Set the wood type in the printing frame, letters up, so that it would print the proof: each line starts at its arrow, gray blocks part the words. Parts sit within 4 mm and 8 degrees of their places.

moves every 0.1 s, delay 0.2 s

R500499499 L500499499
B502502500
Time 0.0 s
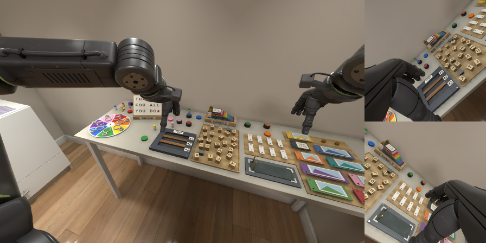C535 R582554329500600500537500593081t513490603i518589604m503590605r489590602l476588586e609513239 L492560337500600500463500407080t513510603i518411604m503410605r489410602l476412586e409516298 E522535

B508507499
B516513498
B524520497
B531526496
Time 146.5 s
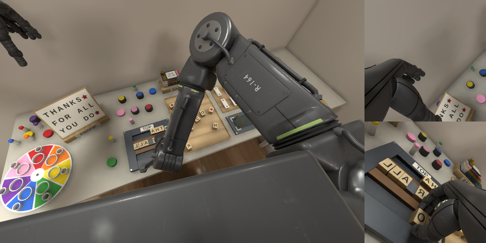C561 R481638295500600500468500595025t512519605i520557605m506557605r491535547l482535543e521546320 L415549324500600500522500402080t513510603i518411604m503410605r489410602l476412586e380515237 E487561

R503475501500498500500l501498502
R507474505499492500500r500499505l500499504
R512478510497484499500r500499504l500499503e536472509
R518485516495475497500e557480513
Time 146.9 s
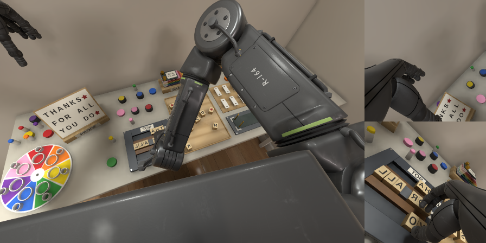C561 R482631296500600500467500594032t512517605i520561605m506562605r491535548l482534544e523541320 L415549324500600500522500402080t513510603i518411604m503410605r489410602l476412586e380515237 E487561

R524492521493467496500r500500502l500500501e577489513
R528497525492461494500l500500501e587494508
R531499527492457493500r500500502e583493500
R531500528493456492500r500500502l501500501e563490493
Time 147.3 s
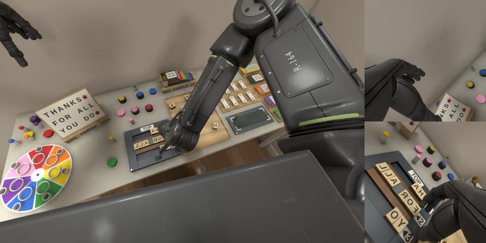C561 R488627302505600494439508579033t512517605i520562605m506562605r492534552l482533547e541534324 L415549324500600500522500402080t513510603i518411604m503410605r489410602l476412586e381515237 E487561

R530499527495456492500l501500501e540481490
R526499524497459494500r500500502l501500501e522478491
R523498521499463496500l500500501e504474492
R522499520500466498500l500500501e503482494
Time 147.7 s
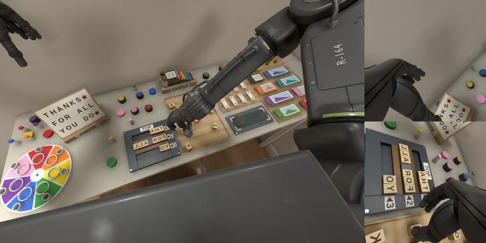C561 R499627311520598492409521535033t512517605i520562605m506562605r492534554l482533548e565530323 L415549324500600500522500402080t513510603i518411604m503410605r489410602l476412586e380515237 E487561

R522500520500468501500l500500501e515497495
R522501519500469503500e539521495
R523503519499468506500e555548493
R527508520497465510500e560565488
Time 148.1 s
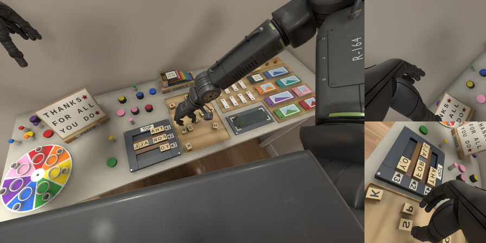C561 R507627320523597501403523495033t512517605i520562605m506562605r492534556l482533549e569524320 L415549324500600500522500402080t513510603i518411604m503410605r489410602l476412586e380515237 E487561

R529512520495465513500e548565486
R526516518494469514500e527552489
R518516513495477512500
R509514507497486508500
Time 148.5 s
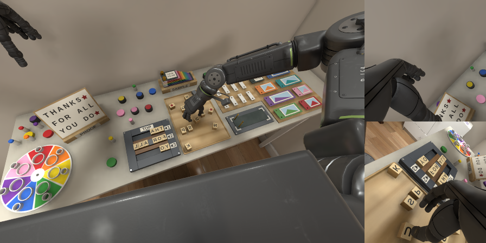C561 R516630327510599504411510455033t512517605i520562605m506562605r492534556l482533550e588543316 L415549324500600500522500402080t513510603i518411604m503410605r489410602l476412586e380515237 E487561

R504510503498493504500
hold
hold
hold
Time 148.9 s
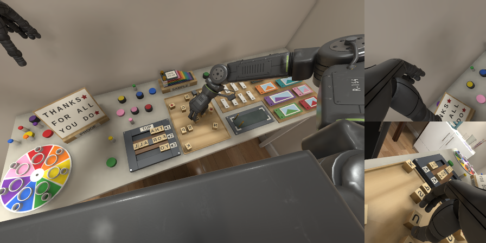C561 R519634330500600499420500440033t512517605i520562605m506562605r492534556l482533550e591553315 L415548324500600500522500402080t513510603i518411604m503410605r489410602l476412586e380515237 E487561

hold
R499501498
R498503498501501500500
R497505497
R498505498
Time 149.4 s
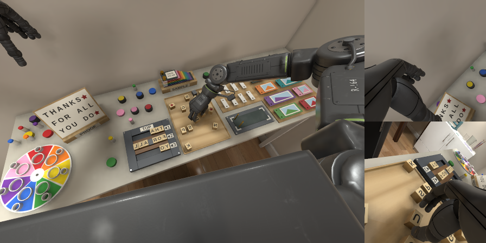C561 R519635330500600500420500440033t512517605i520562605m506562605r492534556l482533550e591553315 L415548324500600500522500402080t513510603i518411604m503410605r489410602l476412586e380515237 E487561

R500506498
R501506499
R501506499
R500505499
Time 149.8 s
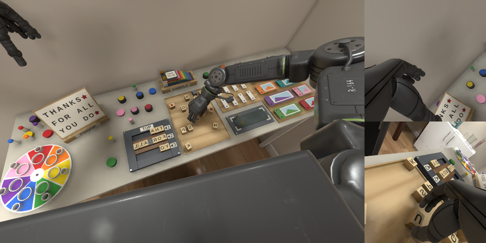C561 R518637330500600500419500441033t512517605i520562605m506562605r492534556l482533550e590554315 L415548324500600500522500402080t513510603i518411604m503410605r489410602l476412586e380515237 E487561

hold
hold
hold
R501500500t500504500i500497500m500497500
